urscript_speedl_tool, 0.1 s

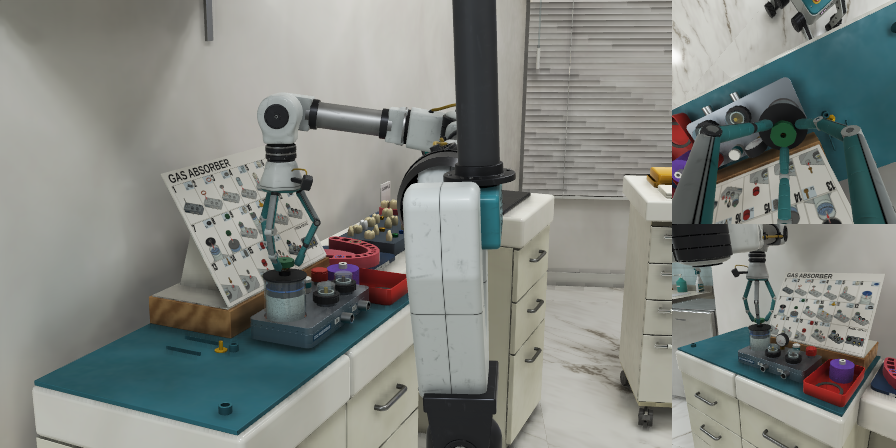R -107 496 1687, 0 100 -1, -99 0 -16, 42, tips 0 -27 199, 23 13 199, -24 15 199. Base. Camera 665, 0 24 97, 100 1 0

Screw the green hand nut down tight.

speedl(in_tool([-0.002, -0.001, 0.003, 0.01, 0.00, -1.65]), a=5)
rq_move(191)
set_thumb([0.000, -0.014, 0.000])
set_index([0.014, 0.014, 0.001])
set_middle([0.000, 0.000, 0.000])
set_base([0.000, 0.000, 0.00])
